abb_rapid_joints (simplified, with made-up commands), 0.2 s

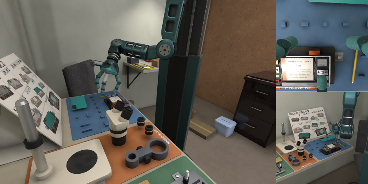R joints 80 -2 99 51 -99 73, 247 -285 881, 25 -16 -96, -86 -49 -15, 84, tips 0 -50 153, 43 25 153, -44 25 153. Torso joints 800. Base. Camera 769 213 1160, -80 -46 -38, -50 86 2
MoveAbsJ [80.5,-1.9,99.3,51.0,-98.6,73.2], v10, fine, tool0;
g_MoveTo 84.3;
Set_thumb [0.0,-50.5,152.6];
Set_index [43.3,25.0,152.7];
Set_middle [-44.0,25.4,152.5];
Set_torso [799.7];
Set_base [0.0,0.0,0.0];

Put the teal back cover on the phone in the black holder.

MoveAbsJ [79.6,-1.7,99.3,50.6,-97.1,75.0], v20, fine, tool0;
g_MoveTo 87.8;
Set_thumb [0.0,-53.5,152.6];
Set_index [46.3,27.0,152.7];
Set_middle [-46.0,26.4,152.5];
